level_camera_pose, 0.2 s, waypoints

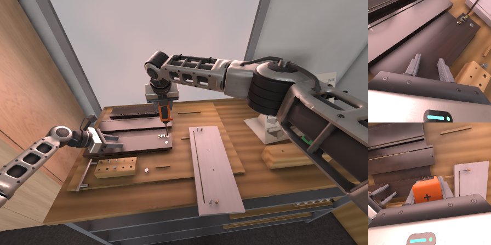R -83 336 476, -6 93 36, 99 -1 17, 42. L -301 487 422, 56 67 48, 64 1 -77, 44. Base. Camera 541, 0 66 75, 100 0 0
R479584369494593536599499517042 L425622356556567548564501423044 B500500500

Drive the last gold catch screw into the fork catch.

R479583369494593536599500517032 L425626355555570546564500423044
